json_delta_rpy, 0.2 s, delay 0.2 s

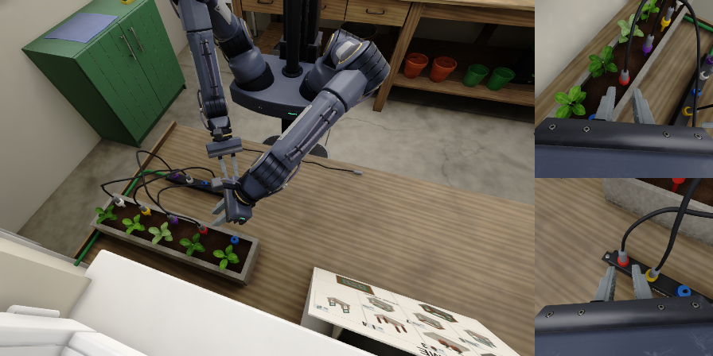R 525 -55 82, 59 36 -72, 55 -84 3, 24. L 703 -5 159, 35 -60 -72, -87 -49 -2, 24. Base. Camera 913 250 776, -50 -22 -84, -32 94 -6

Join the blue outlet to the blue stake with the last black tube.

{"right": {"position": {"x": -11.3, "y": -6.5, "z": 6.1}, "rotation": {"roll": -6.0, "pitch": 3.7, "yaw": 3.6}}, "left": {"position": {"x": -16.3, "y": 27.8, "z": 35.2}, "rotation": {"roll": 6.4, "pitch": 2.0, "yaw": -1.5}}}
